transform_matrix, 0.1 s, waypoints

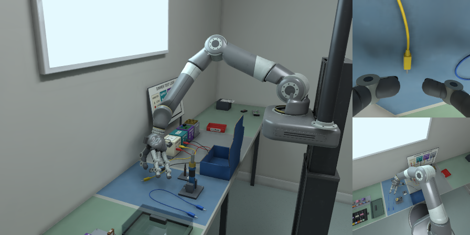R 654 211 854, 14 36 -92, -83 55 9, 27, tips 0 -26 158, 30 124 157, 0 24 160, -30 124 157. Base. Camera 135 1336 1506, 31 -90 -30, -94 -33 2
matrix: -0.544 -0.828 0.135 0.654 -0.751 0.553 0.361 0.211 -0.373 0.095 -0.923 0.854; gripper: 0.027; thumb: 0.000 -0.026 0.158; index: 0.030 0.124 0.157; middle: 0.000 0.024 0.160; ring: -0.030 0.124 0.157
base: 0.000 0.000 0.000

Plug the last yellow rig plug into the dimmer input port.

matrix: -0.545 -0.827 0.136 0.654 -0.751 0.553 0.361 0.211 -0.374 0.095 -0.923 0.819; middle: 0.000 0.023 0.161
base: 0.000 0.000 0.001
